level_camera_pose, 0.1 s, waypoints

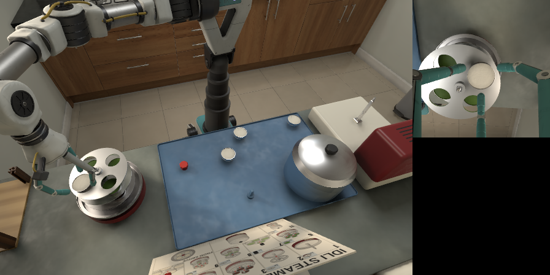R -358 556 284, 0 100 0, -99 0 17, 64, tips 0 -38 199, 33 19 200, -33 19 199. Base. Camera 734, -1 79 62, 100 1 0
R410639321500600500401500517064t500500500i500500500m500500500 B500500500

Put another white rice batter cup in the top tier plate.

R415631323500600500401500517064t500501500
